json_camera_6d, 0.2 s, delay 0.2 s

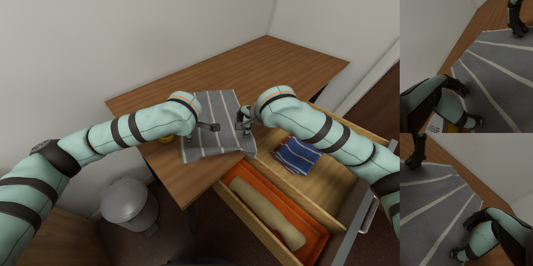R 145 -19 530, 0 62 78, -10 -78 62, 48, tips 13 9 105, 18 70 106, 3 70 105. L -38 -5 518, 0 62 78, 11 78 -62, 49, tips 13 -8 105, 17 -70 105, 4 -70 105. Base. Head 0 36. Camera 530, 0 -64 -77
{"right": {"position": [0.145, -0.019, 0.530], "rotation": [-0.995, 0.078, -0.064, -0.100, -0.778, 0.620], "gripper": 0.048, "thumb": [0.013, 0.009, 0.105], "index": [0.018, 0.070, 0.106], "middle": [0.003, 0.070, 0.105]}, "left": {"position": [-0.038, -0.005, 0.518], "rotation": [0.994, -0.083, 0.068, 0.107, 0.777, -0.620], "gripper": 0.049, "thumb": [0.013, -0.008, 0.105], "index": [0.017, -0.070, 0.105], "middle": [0.004, -0.070, 0.105]}, "base": [0.000, 0.000, 0.000], "head": [0.001, 0.621]}

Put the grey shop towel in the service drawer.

{"right": {"position": [0.145, -0.017, 0.533], "rotation": [-0.995, 0.078, -0.063, -0.100, -0.778, 0.620], "gripper": 0.049, "thumb": [0.013, 0.009, 0.105], "index": [0.018, 0.070, 0.106], "middle": [0.003, 0.070, 0.105]}, "left": {"position": [-0.038, -0.003, 0.520], "rotation": [0.994, -0.083, 0.068, 0.107, 0.777, -0.620], "gripper": 0.049, "thumb": [0.013, -0.009, 0.105], "index": [0.017, -0.070, 0.105], "middle": [0.004, -0.070, 0.105]}, "base": [0.000, 0.000, 0.000], "head": [0.000, 0.621]}
